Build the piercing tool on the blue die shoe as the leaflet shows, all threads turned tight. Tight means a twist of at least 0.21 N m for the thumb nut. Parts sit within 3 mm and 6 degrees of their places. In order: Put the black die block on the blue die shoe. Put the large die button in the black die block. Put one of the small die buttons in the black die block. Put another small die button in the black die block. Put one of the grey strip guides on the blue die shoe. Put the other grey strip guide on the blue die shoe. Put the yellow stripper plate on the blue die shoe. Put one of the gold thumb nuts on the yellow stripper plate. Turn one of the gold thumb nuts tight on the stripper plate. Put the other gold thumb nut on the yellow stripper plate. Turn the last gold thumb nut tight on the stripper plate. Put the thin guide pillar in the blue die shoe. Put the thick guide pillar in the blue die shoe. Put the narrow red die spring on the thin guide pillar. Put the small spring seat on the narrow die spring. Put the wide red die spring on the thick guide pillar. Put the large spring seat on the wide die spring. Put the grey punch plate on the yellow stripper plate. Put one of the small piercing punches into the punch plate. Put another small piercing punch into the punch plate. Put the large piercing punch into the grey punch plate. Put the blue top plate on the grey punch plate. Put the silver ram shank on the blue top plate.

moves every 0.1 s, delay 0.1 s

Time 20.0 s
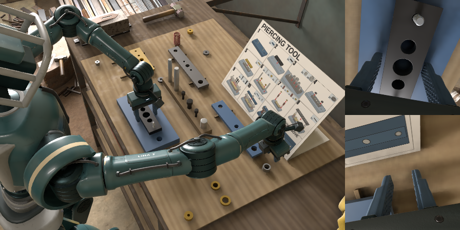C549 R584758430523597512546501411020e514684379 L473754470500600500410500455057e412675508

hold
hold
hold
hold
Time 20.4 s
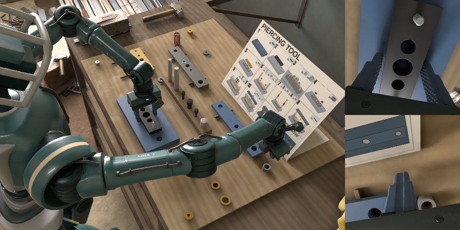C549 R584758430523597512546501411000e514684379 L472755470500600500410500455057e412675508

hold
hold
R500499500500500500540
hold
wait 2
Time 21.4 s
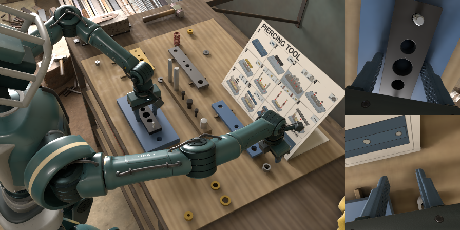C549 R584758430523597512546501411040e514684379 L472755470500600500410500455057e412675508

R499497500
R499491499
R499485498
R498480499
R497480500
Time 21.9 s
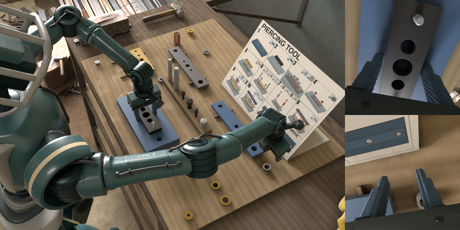C549 R583754429523597512546501411040e514680376 L472755470500600500410500455057e412675508

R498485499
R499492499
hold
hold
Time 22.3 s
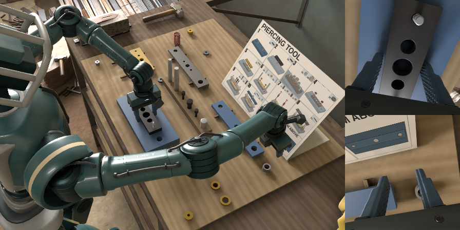C549 R582748429523597512546501411040e514677375 L472755470500600500410500455057e412675508

hold
R497495496499500503500 L500495499
R494491491497500506500 L500488500
R490491482494500510500 L497480503500498500500
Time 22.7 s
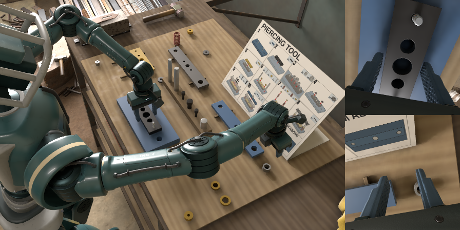C549 R581746427518598510546501411040e514676375 L472752470500600500411500455057e412673508

R485496476492500514500 L494474509500496500475
R487503479493500513500 L486475520500493500500
R492509486495500509500 L477480532500490500500e468484519
R496509494 L471488541500487500500
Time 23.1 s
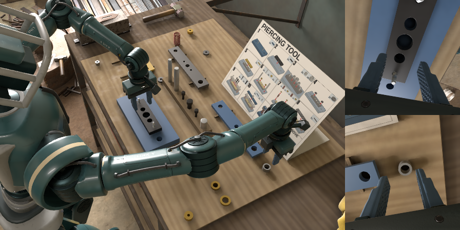C549 R576747418500600500546500411040e514678377 L465741481501600500417501444033e403667514

R498506499 L468493545500484500500
L466497547500482500500
L466500548500481501500
L466500548500481501500
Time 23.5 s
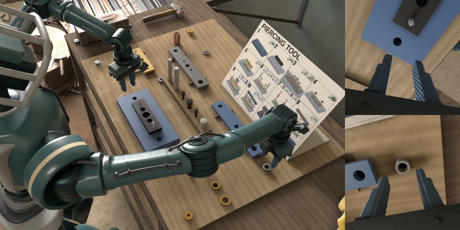C549 R575748418500600500546500411040e514679377 L452740499501600500433501426032e383666523

L466500547500480500500e458500509
L466500547500480500500e459500506
L466500547500480500500e462503504
L466501548500481501500
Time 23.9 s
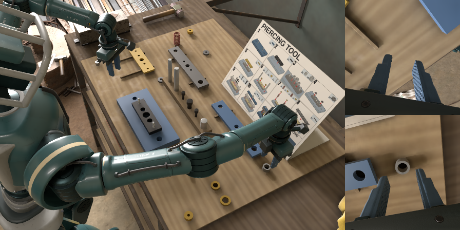C549 R575748418500600500546500411040e514679377 L437740520501600500459500409032e364667526

L466500548500482501500
L467501545500483500500
L469503542500485500500
L473508537500489501500
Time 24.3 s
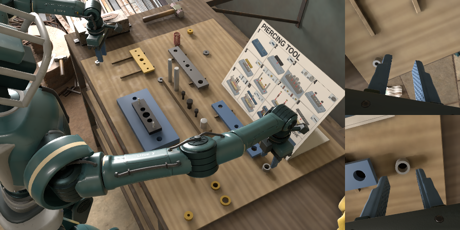C549 R575748418500600500546500411040e514679377 L422741543501600500486500401032e351670526

L479512530501492501500
L486515520501494500500
L492515511500496500500e499502500
L496512505
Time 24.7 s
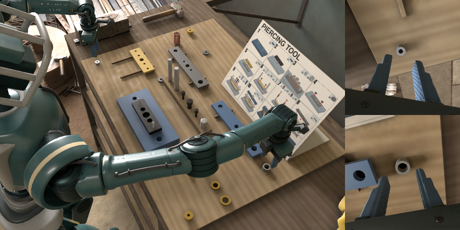C549 R575748418500600500546500411040e514679377 L416748550500600500494500400032e348673526

L500507502
hold
hold
L500500499
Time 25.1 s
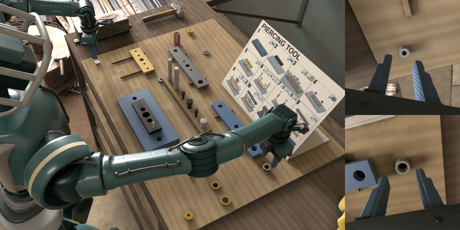C549 R576748418500600500546500411040e514679377 L416749551500600500494500400032e348673526

hold
R500501500
R501505500
R501509500
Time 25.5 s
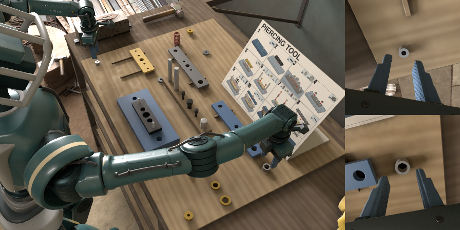C549 R576749418500600500546500411040e514680377 L416749550500600500494500400032e348673526

R500515500500500501500
R500518500
R501518500
R501514500
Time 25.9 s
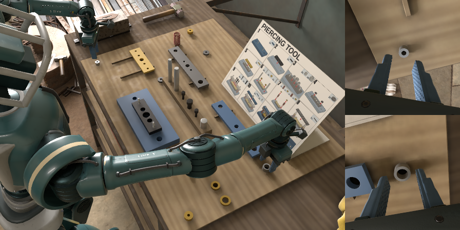C549 R576756418499600500546501411040e514684380 L416749550500600500494500400032e348673526

R500509500
R500504500499500500460
R500502500
hold
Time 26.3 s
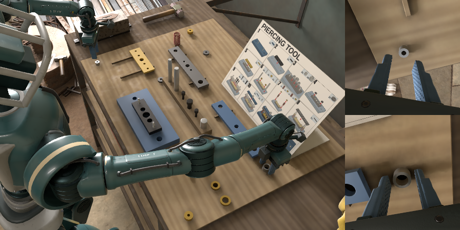C549 R576759418499600500546500411028e513686381 L416749550500600500494500400032e348673526

R500500500
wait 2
R500499500
R500494500
R498488500500499500500
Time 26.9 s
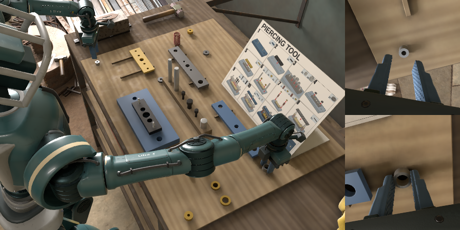C549 R576759418499600499546500411025e514686381 L416749550500600500494500400032e348673526

R492482503500496500500
R485478508500493500500
R473478514500490500500e500471481
R462482519500486500500
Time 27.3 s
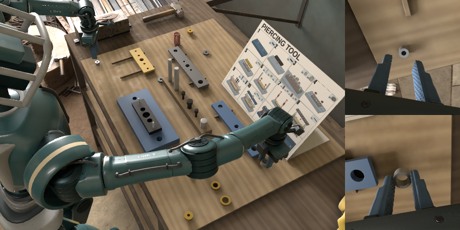C549 R571750421500600500552500415025e514676374 L416749550500600500494500400032e348673526

R454488522500482500500
R449492525500480501500
R448495527500478501500
R447496527500476501500
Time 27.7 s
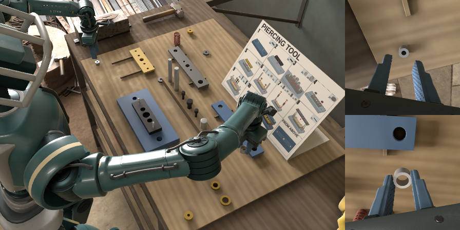C549 R547745433500600499577499436025e514668370 L416749550500600500494500400032e348673526

R447496526500474501500
R448496526500473500500
R447497527500474500500e496491517
R447497527500474501500e495491520
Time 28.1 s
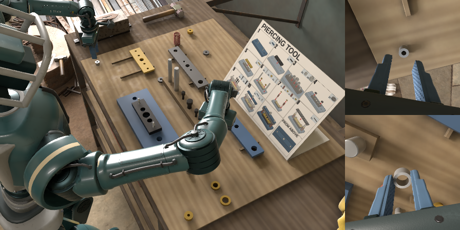C549 R527744443501600499594499467025e512664374 L416749550500600500494500400032e348673526

R447496526500474501500e494493523
R448496526500474500500
R448496526500475500500
R448497526500477501500
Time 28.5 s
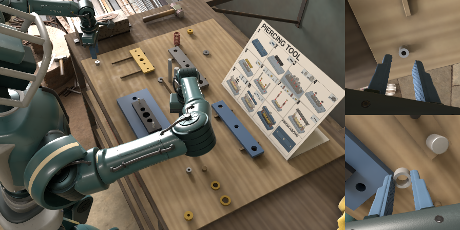C549 R504742455501600500600499507025e509662386 L416749550500600500494500400032e348673526

R449497525500480501500
R452498523500483500500
R459502520501486500500e485498529
R466505517501490500500
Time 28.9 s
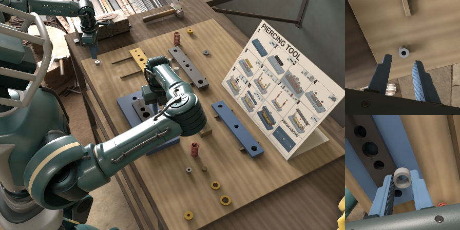C549 R482741466501600500593500536025e503661400 L416749550500600500494500400032e348674526

R476508512500493501500
R486512508500495501500
R494510504
R498506501
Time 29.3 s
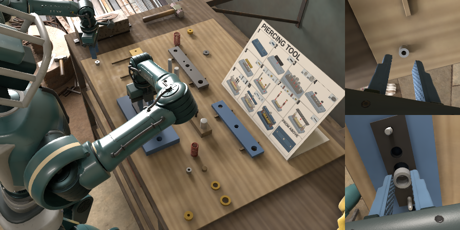C549 R473745471500600500589500545025e500664406 L416749550500600500494500400032e348674526

hold
hold
hold
R501501499499500499500
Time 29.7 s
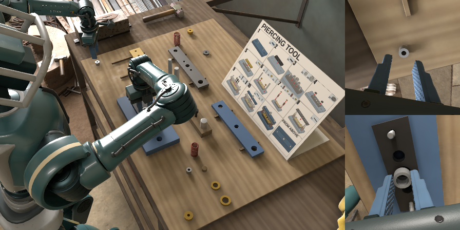C549 R473746470500600500589500545025e501664406 L416749550500600500494500400032e348674526

R502503498498500499500
R502503498498500500500
R501503499
hold
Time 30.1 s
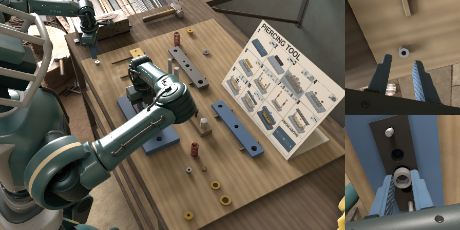C549 R473747470500600498589501545025e500665407 L416749550500600500494500400032e348674526

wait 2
R500501501
hold
R500502500
R499502500
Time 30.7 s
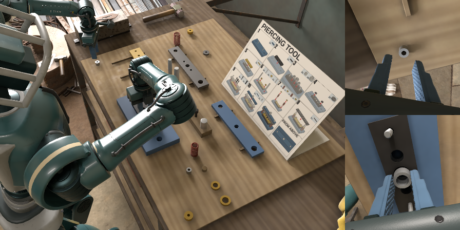C549 R473748470500600498589501545025e500665407 L416749550500600500494500400032e348674526

R499503500
R500503500
hold
hold
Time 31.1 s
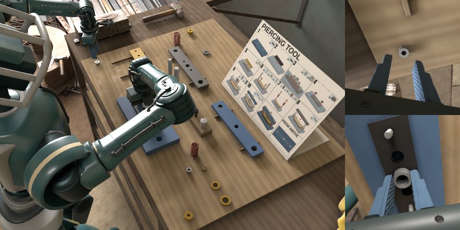C549 R473749470500600498589501545025e500666407 L416749550500600500494500400032e348674526

hold
L501508500
L501516499
R500502500 L501520499501500500500
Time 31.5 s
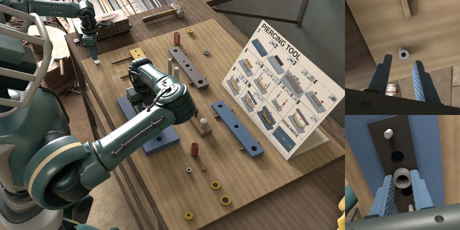C549 R473749470500600498589501545025e500666407 L417752550500600500494500400032e349675526

R500504500 L501520499
R500504500 L500515499
L500509500
hold
